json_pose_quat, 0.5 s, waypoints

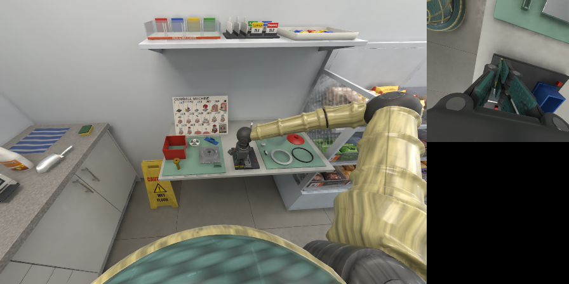R 623 -307 57, 1 1 -100, 98 -19 1, 3. Base. Head -14 44. Camera 130 -20 767, 70 -17 -70, -24 -97 0
{"arm": {"position": [0.623, -0.307, 0.057], "rotation": [0.001, 0.771, 0.637, 0.006], "gripper": 0.003}, "base": [0.000, 0.000, 0.000], "head": [-0.242, 0.768]}

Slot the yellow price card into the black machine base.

{"arm": {"position": [0.623, -0.307, 0.058], "gripper": 0.018}}
